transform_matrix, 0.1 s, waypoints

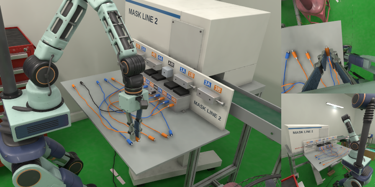R 284 -308 74, 2 -10 -100, -99 -17 0, 12. Base. Camera -151 -991 696, 48 73 -48, 85 -53 5
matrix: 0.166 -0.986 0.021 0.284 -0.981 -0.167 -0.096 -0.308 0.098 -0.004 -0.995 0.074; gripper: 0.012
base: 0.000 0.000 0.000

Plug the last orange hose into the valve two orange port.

matrix: 0.385 -0.922 0.040 0.345 -0.918 -0.387 -0.085 -0.272 0.094 -0.004 -0.996 0.101; gripper: 0.000
